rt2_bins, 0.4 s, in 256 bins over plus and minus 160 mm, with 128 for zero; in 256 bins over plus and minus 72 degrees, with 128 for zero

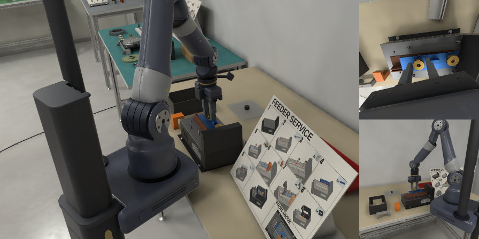R 392 90 975, 0 0 -100, -22 -98 0, 35. Base. Camera -449 -792 1629, 54 69 -48, 75 -66 -10

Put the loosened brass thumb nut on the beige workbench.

0 128 128 128 128 128 37 174 128 128 128
